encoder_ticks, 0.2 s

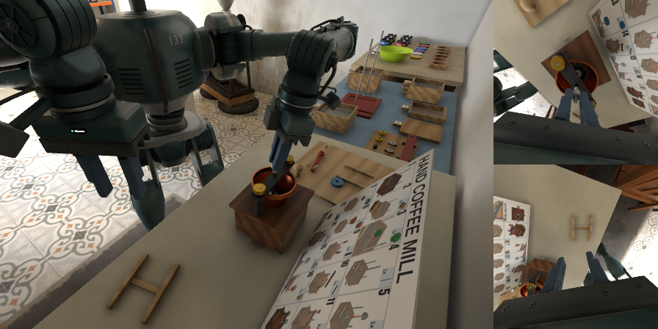R joints 108 27 -89 83 -75 101 87, 496 -118 273, 0 -1 -100, -50 -86 1, 40. L joints 98 45 -88 98 106 -90 -50, 459 161 202, -6 -20 -98, 96 -26 0, 16. Torso joints 357. Base. Camera 804 -62 512, -72 32 -62, 42 91 -2
3272,2358,1038,2990,1189,3202,3042,40,3166,2555,1049,3169,3259,1028,1477,16,357,0,0,2048

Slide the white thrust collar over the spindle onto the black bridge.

3272,2358,1038,2990,1189,3202,3042,40,3159,2557,1047,3172,3253,1034,1476,0,357,0,0,2048
